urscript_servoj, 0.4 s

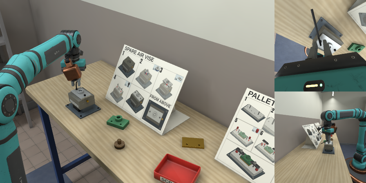R joints -31 1 94 -2 91 168, 565 300 1004, -8 -8 -99, 69 -73 1, 20. Camera -73 -764 1678, 61 60 -52, 69 -72 -3
servoj([-0.5471, 0.0205, 1.6406, -0.0282, 1.5827, 2.9332])
rq_move(209)

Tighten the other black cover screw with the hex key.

servoj([-0.5476, 0.0221, 1.6398, -0.0289, 1.5839, 2.9337])
rq_move(253)
